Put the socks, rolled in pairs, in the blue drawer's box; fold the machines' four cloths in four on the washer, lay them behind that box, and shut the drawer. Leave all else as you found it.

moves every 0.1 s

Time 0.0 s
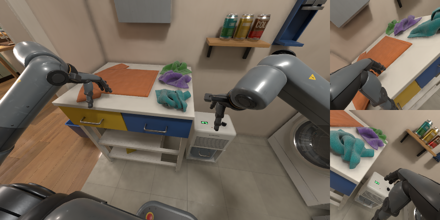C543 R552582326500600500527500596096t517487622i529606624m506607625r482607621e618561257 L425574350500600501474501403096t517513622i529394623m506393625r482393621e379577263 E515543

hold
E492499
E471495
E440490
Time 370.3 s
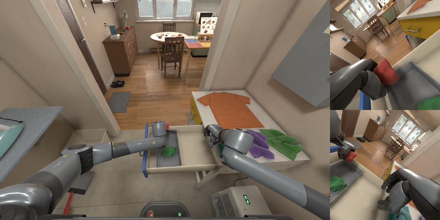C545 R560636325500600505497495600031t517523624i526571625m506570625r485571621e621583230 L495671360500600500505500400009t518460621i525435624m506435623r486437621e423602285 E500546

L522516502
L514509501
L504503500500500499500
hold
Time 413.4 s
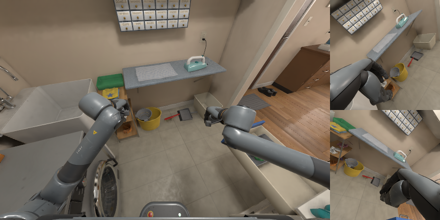C546 R555615335500600509500491600000t516541623i524552625m506550624r487551621e623572243 L448607342500600509500509400031t517477623i526429625m506430624r485429621e406613249 E500546

hold
hold
hold
R504504506
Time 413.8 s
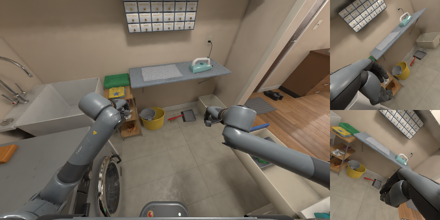C546 R556613336501600510500490600000t516541623i524552625m506550624r487551621e625572245 L448607342500600510500510400031t517477623i526429625m506430624r485429621e408613252 E500546

hold
hold
B500500500
hold
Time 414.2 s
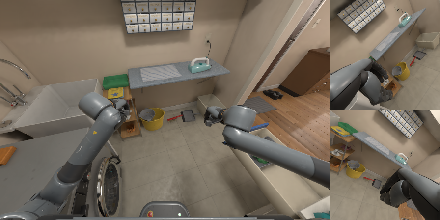C545 R555613336500599510500490599000t516541623i524552625m506550624r487551621e624572247 L448606343500599510500510401031t517477623i526429625m506430624r485429621e406613254 E500546

L499502503
R501501501
hold
hold
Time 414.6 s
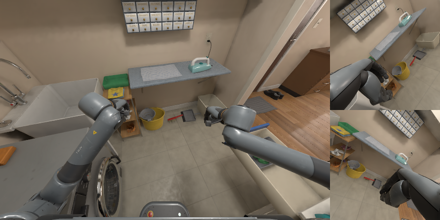C545 R555614336500599510500490599000t516541623i524552625m506550624r487551621e623572246 L447606343500600510500510400031t517477623i526429625m506430624r485429621e406613253 E500546

B500500498
R500500501 L500500501 B500500495
B500500491
B500500490
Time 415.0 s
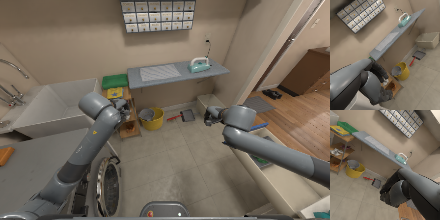C545 R556614336500599510500490599000t516541623i524552625m506550624r487551621e624572246 L448606343500600510500510400031t517477623i526429625m506430624r485429621e406613253 E500546

B500500501
R499500500 L499500499 E510492
R497500501 L496500499 E532476
L497500500 E562455
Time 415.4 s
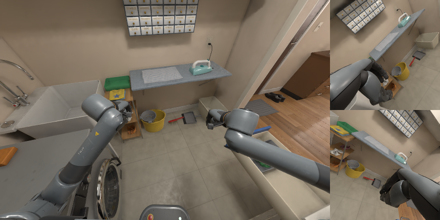C544 R560614333501599510504490599000t516541623i524552625m506550624r487551621e624573241 L452607344500599510496510401031t517477623i526429625m506430624r485429621e407614256 E502544

L501500500 E594432
R502499499 L503500500 E621412
R502499498 L502500500 E641396
R500500499 E654387
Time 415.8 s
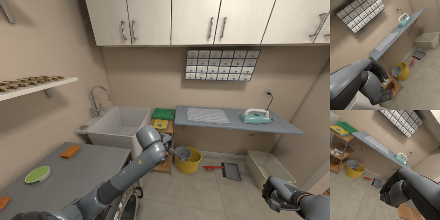C524 R601622292505599509549490587000t516541623i524552625m506550624r487551621e616581180 L511615350505600509451510413031t517477623i526429625m506430624r485429621e430622292 E529524

E658384
E653388
E638399
E616415
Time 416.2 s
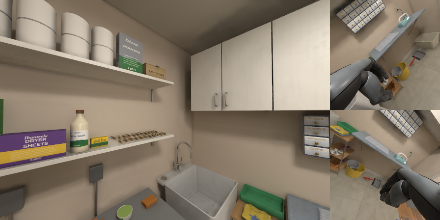C499 R621633224509599504589490544000t516541623i524552625m506550624r487551621e571592123 L579626323509600505411510456031t517477623i526429625m506430624r485429621e480633320 E564499

E587436
E554461
hold
hold
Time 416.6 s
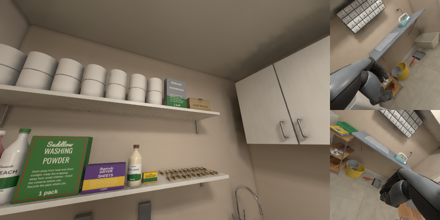C483 R612639183510599501599490509000t516541623i524552625m506550624r487551621e529598107 L609632291510599501401510491031t517477623i526429625m506430624r485429621e515639324 E585484

hold
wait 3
E499500
E489504
E468512
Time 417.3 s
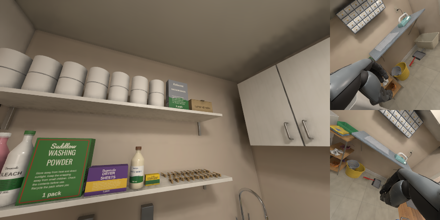C483 R612640182510599501599490508000t516541623i524552625m506550624r487551621e528598107 L609632290510600501401510492031t517477623i526429625m506430624r485429621e516639324 E585483

E438525
E407537
E379548
E359556
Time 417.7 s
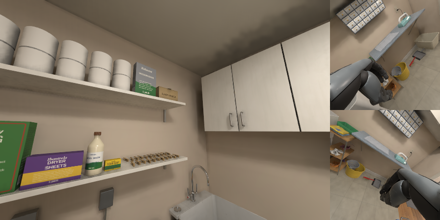C491 R621637221509599504590490541000t516541623i524552625m506550624r487551621e568595122 L582629322509599504410510458031t517477623i526429625m506430624r485429621e483636322 E565491

E346562
E342563
E347561
E362555
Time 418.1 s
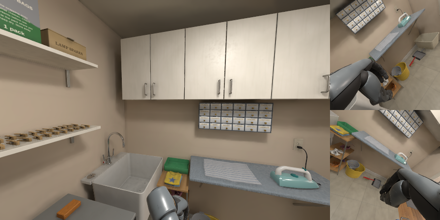C506 R598630297505599509545490589000t516541623i524552625m506550624r487551621e619589186 L505623351504600509455510411031t517477623i526429625m506430624r485429621e427630289 E527506

E384547
E413535
E446522
hold
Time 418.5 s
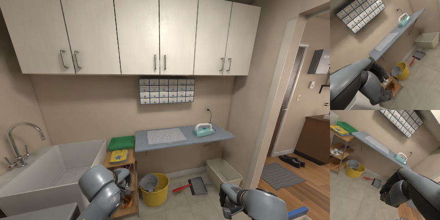C516 R559626331501599510503490599000t516541623i524552625m506550624r487551621e624585239 L452619342500600510497510401031t517477623i526429625m506430624r485429621e407625253 E502516

hold
hold
hold
hold
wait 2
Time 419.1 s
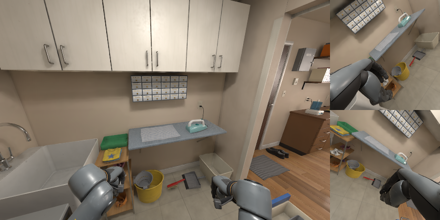C517 R555626333500599510500490599000t516541623i524552625m506550624r487551621e624584243 L447618340500600510500510400031t517477623i526429625m506430624r485429621e406625250 E500517

B502500496
B508500488
B515500478
R501501502 L501501503 B521499467
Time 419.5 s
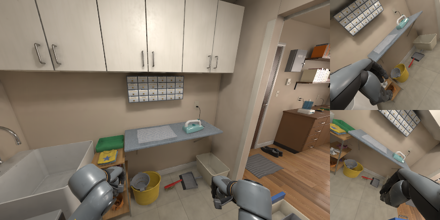C517 R555625334500599510500490599000t516541623i524552625m506550624r487551621e624584245 L447618340500599510500510401031t517477623i526429625m506430624r485429621e407625251 E500517

L502501503 B527499458
R502501501 B533498450
L502500501 B538498444
B542497437
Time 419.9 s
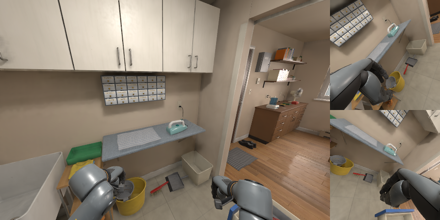C517 R556625333500599510500490599000t516541623i524552625m506550624r487551621e623584244 L448618340500599510500510401031t517477623i526429625m506430624r485429621e406625246 E500517

B546497433
B549497428
R502501501 B551496425
B553496421
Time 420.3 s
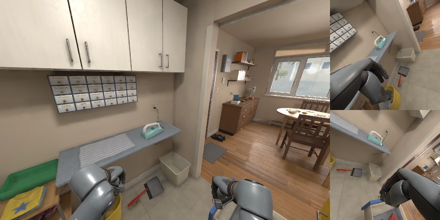C517 R556626333500599510500490599000t516541623i524552625m506550624r487551621e623584244 L448618340500600510500510400031t517477623i526429625m506430624r485429621e406625244 E500517

B554496421
B553496422
B552496422
B551496425
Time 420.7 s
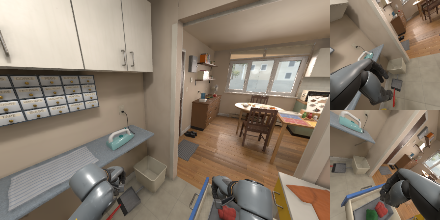C517 R556626333500600510500490600000t516541623i524552625m506550624r487551621e623584243 L448618340500600510500510400031t517477623i526429625m506430624r485429621e406625244 E500517

L501499499 B549496430
B546497435
R500499499 B541497441
B537497447
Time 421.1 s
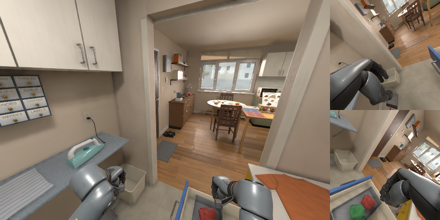C517 R556626333500600510500490600000t516541623i524552625m506550624r487551621e624584242 L448618340500600510500510400031t517477623i526429625m506430624r485429621e406625249 E500517

B532498454
L500499498 B526498464
R499500499 B519498472
L498499498 B513499481
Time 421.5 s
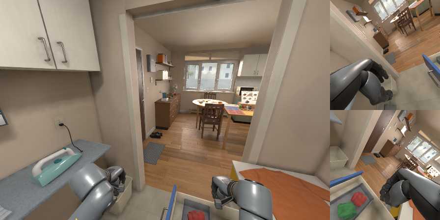C517 R555626333500600510500490600000t516541623i524552625m506550624r487551621e623584242 L448618340500600510500510400031t517477623i526429625m506430624r485429621e406625248 E500517

B507499491
R498498499 L498499497 B502499495
B500499494
R500500499 B500499489
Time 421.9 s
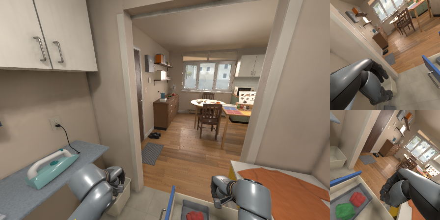C517 R555625333500599510500490599000t516541623i524552625m506550624r487551621e624584244 L447618340500599510500510401031t517477623i526429625m506430624r485429621e406625250 E500517

B500499484
B500499479
R501500500 L502500501 B500499476
B500499473
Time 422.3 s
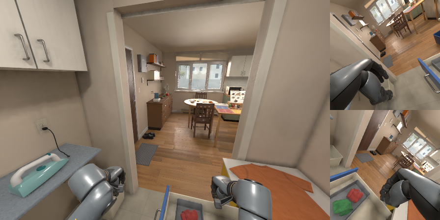C517 R555626333500599510500490599000t516541623i524552625m506550624r487551621e624584243 L448618340500600510500510400031t517477623i526429625m506430624r485429621e406625250 E500517

B500499470
B500499466
B499499462
R501500500 B499499458
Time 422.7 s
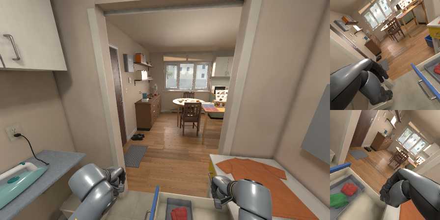C517 R555626333500599510500490599000t516541623i524552625m506550624r487551621e623584245 L448618340500600510500510400031t517477623i526429625m506430624r485429621e406625248 E500517

B500499454
B500499450
B500499447
B500499444
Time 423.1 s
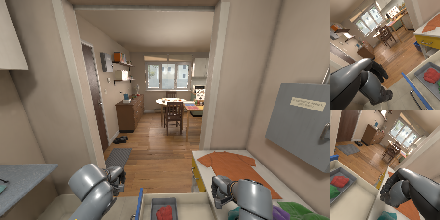C517 R556626333500599510500490599000t516541623i524552625m506550624r487551621e623584246 L448618340500600510500510400031t517477623i526429625m506430624r485429621e406625248 E500517

R500500499 B499499441
B499499438
B499499434
L501500500 B499499430
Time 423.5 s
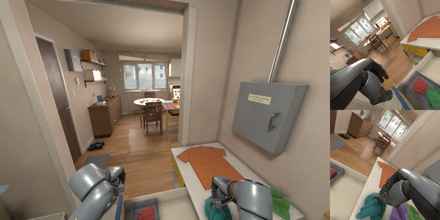C517 R556626333500599510500490599000t516541623i524552625m506550624r487551621e623584246 L448618340500600510500510400031t517477623i526429625m506430624r485429621e405625248 E500517

R501500500 B499499428
B500499426
B500499424
B499499422
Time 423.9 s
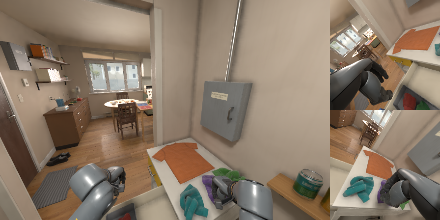C517 R556626333500600510500490600000t516541623i524552625m506550624r487551621e623584246 L448618340500600510500510400031t517477623i526429625m506430624r485429621e405625247 E500517

B499498420
L500499499 B499498418
B499498417
B499498415
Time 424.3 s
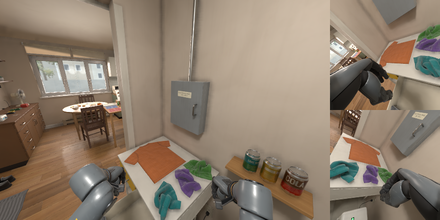C517 R556626333500599510500490599000t516541623i524552625m506550624r487551621e623584247 L448618340500600510500510400031t517477623i526429625m506430624r485429621e405625247 E500517

B499498414
B499498413
B499498413
B499498413
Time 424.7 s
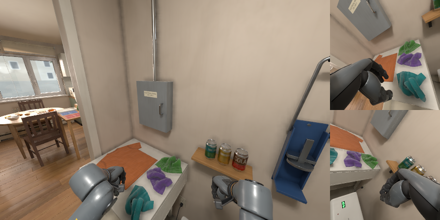C517 R556626333500599510500490599000t516541623i524552625m506550624r487551621e623584247 L448618340500600510500510400031t517477623i526429625m506430624r485429621e405625247 E500517

B499498413
B499498413
B498498413
B498498415
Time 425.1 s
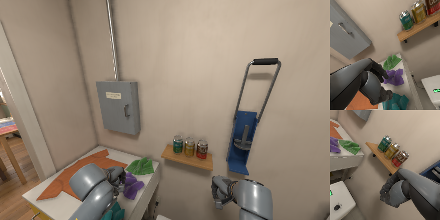C517 R556626333500599510500490600000t516541623i524552625m506550624r487551621e624584243 L448618340500600510500510400031t517477623i526429625m506430624r485429621e406625250 E500517

B498497415
B497497416
B497497417
B498497418
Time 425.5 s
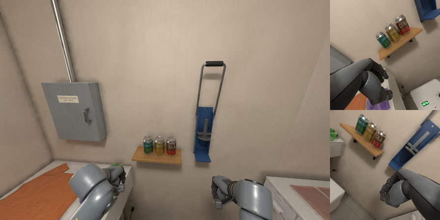C517 R556626333500599510500490599000t516541623i524552625m506550624r487551621e623584247 L448618340500600510500510400031t517477623i526429625m506430624r485429621e405625247 E500517

B498497419
B498497422
B498496424
B499496426
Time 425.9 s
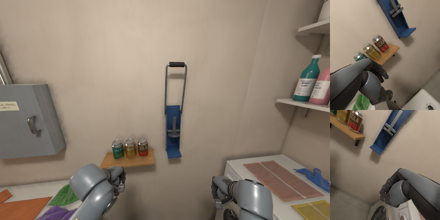C517 R556626333500599510500490599000t516541623i524552625m506550624r487551621e623584246 L448618340500600510500510400031t517477623i526429625m506430624r485429621e405625247 E500517

B499496429
B499496432
B499496435
B499496437
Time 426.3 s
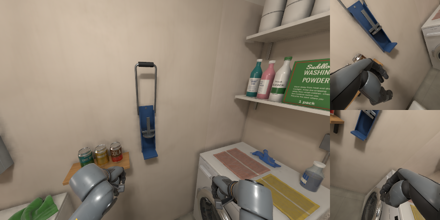C517 R556626333500599510500490599000t516541623i524552625m506550624r487551621e623584246 L448618340500600510500510400031t517477623i526429625m506430624r485429621e405625248 E500517

B499496440
B500496444
B500496447
B500496452
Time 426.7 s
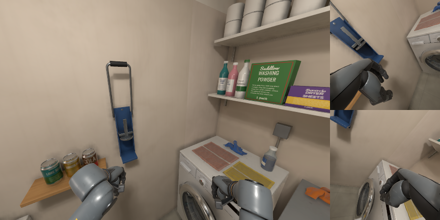C517 R556626333500599510500490599000t516541623i524552625m506550624r487551621e623584245 L448618340500600510500510400031t517477623i526429625m506430624r485429621e406625248 E500517

B500496455
R499499500 L499500499 B500496459
B500496463
B501496467
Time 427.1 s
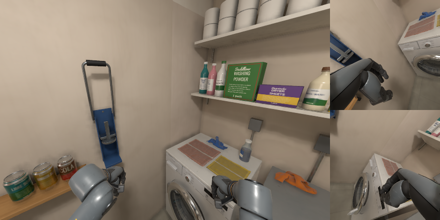C517 R556625333500599510500490599000t516541623i524552625m506550624r487551621e623584245 L448618340500600510500510400031t517477623i526429625m506430624r485429621e406625249 E500517

B501496470
B501496475
L499500500 B501496480
R499500500 B501496484
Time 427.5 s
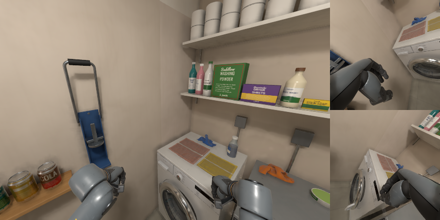C517 R556625333500599510500490599000t516541623i524552625m506550624r487551621e623584244 L448618340500600510500510400031t517477623i526429625m506430624r485429621e406625249 E500517

R498500500 L499500499 B500496489
B500496492
hold
hold
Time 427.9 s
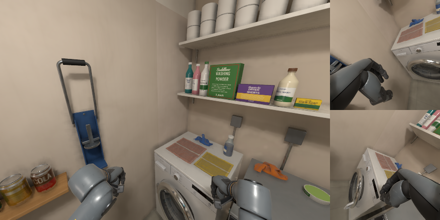C517 R555625333500599510500490599000t516541623i524552625m506550624r487551621e624584244 L448618340500599510500510401031t517477623i526429625m506430624r485429621e406625250 E500517

hold
L515501498 B500500500
L531503496
L538503495
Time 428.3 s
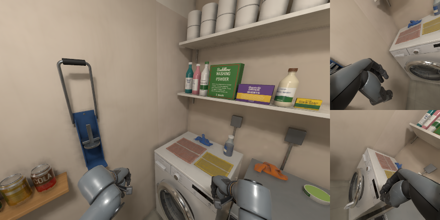C517 R555625333500599510500490599000t516541623i524552625m506550624r487551621e624584244 L456619339500600510500510401031t517477623i526429625m506430624r485429621e409626252 E500517

L538504495
L537504495
L533503496
L520502497
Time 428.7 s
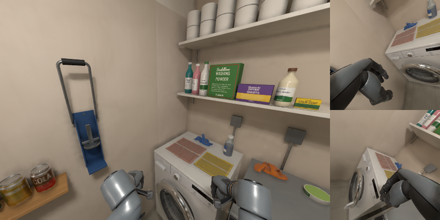C517 R555625333500599510500490599000t516541623i524552625m506550624r487551621e624584243 L471620337500599510500510401031t517477623i526429625m506430624r485429621e415627258 E500517

L507500499
hold
L499500500
E500502
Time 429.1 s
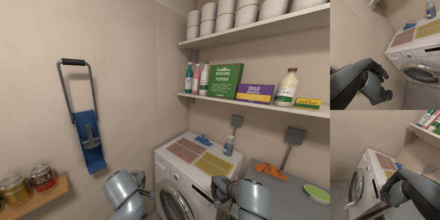C517 R555625333500599510500490599000t516541623i524552625m506550624r487551621e624584244 L472621337500600510500510400031t517477623i526429625m506430624r485429621e416627258 E500517

E500519
E500548
E500578
E500595
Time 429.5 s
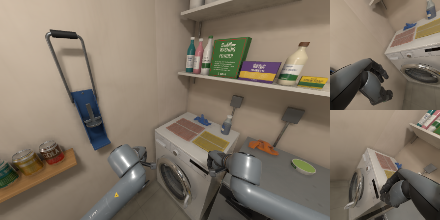C529 R555620334500599510500490599000t516541623i524552625m506550624r487551621e624579244 L472615337500600510500510400031t517477623i526429625m506430624r485429621e416622259 E500530

E500590
E500565
hold
hold
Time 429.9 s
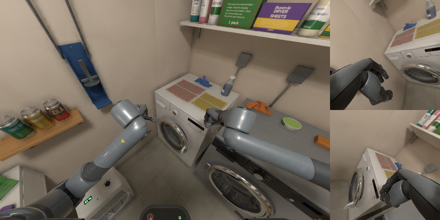C545 R555614336500599510500490599000t516541623i524552625m506550624r487551621e624573246 L472609340500600510500510400031t517477623i526429625m506430624r485429621e416615261 E500545

hold
hold
hold
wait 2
B500500507
